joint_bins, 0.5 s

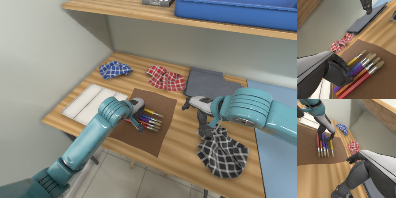R joints 64 44 -67 128 42 -78 49, 450 -110 902, 0 0 -100, 88 47 0, 96, tips 15 -12 123, 21 106 124, 4 106 125. L joints 22 13 -29 117 4 -80 21, 491 106 819, 10 -2 -99, -97 23 -10, 16, tips 15 -31 124, 20 -63 126, 4 -63 125. Torso joints 271. Base. Head 9 49. Camera 160 12 1323, 65 10 -75, 15 -99 0

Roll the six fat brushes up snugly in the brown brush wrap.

128 128 128 128 128 128 128 255 128 128 128 128 128 128 128 128 128 128 128 128 128 128 128 128 64 128 130 128 129 127 128 128 127 128 128 128 128 128 128 128
